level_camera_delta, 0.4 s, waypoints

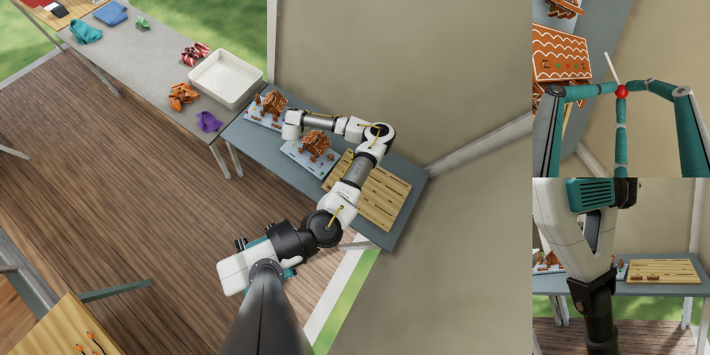R 268 940 702, 54 57 61, 44 -82 37, 15, tips 0 -12 198, 11 7 199, -14 8 199. Base. Camera 1186, 0 93 36, 100 0 0

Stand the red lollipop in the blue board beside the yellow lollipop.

R401585472480493450486t500507498i488496496m513492495 B500500500
